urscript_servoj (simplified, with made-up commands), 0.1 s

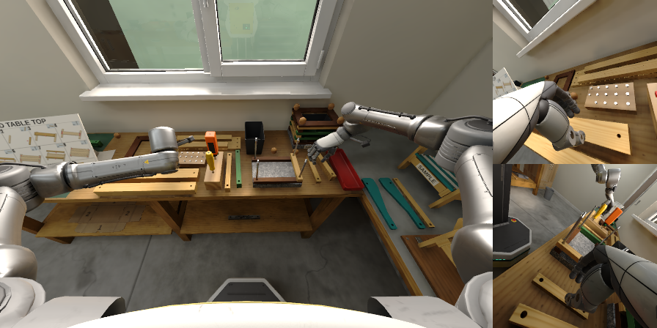R joints 68 58 -82 65 134 -66 -90, 668 -349 83, 0 0 -100, -10 100 0, 29, tips 15 28 134, 24 73 135, 7 74 135, -11 74 131. L joints 49 62 -68 117 32 -90 108, 624 317 123, 0 0 -100, -77 -63 0, 35, tips 14 -25 134, 25 -76 135, 7 -76 135, -11 -77 132. Torso joints 733. Base. Head 0 49. Camera 134 0 669, 66 0 -75, 0 -100 0
right: servoj([1.1917, 1.0077, -1.4292, 1.1380, 2.3332, -1.1491, -1.5784])
right: rq_move(183)
right: set_thumb([0.015, 0.028, 0.134])
right: set_index([0.024, 0.073, 0.135])
right: set_middle([0.007, 0.074, 0.135])
right: set_ring([-0.011, 0.074, 0.131])
left: servoj([0.8524, 1.0744, -1.1869, 2.0492, 0.5648, -1.5757, 1.8914])
left: rq_move(169)
left: set_thumb([0.014, -0.025, 0.134])
left: set_index([0.025, -0.076, 0.135])
left: set_middle([0.007, -0.076, 0.135])
left: set_ring([-0.011, -0.077, 0.132])
set_torso([0.733])
set_base([0.000, 0.000, 0.0000])
set_head([-0.0004, 0.8486])

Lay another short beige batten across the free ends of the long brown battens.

right: servoj([1.1865, 1.0009, -1.4285, 1.1314, 2.3300, -1.1460, -1.5817])
right: rq_move(184)
right: set_index([0.025, 0.072, 0.135])
right: set_middle([0.007, 0.074, 0.136])
right: set_ring([-0.012, 0.074, 0.131])
left: rq_move(170)
left: set_thumb([0.015, -0.025, 0.134])
left: set_ring([-0.012, -0.078, 0.132])
set_base([0.000, 0.000, -0.0001])
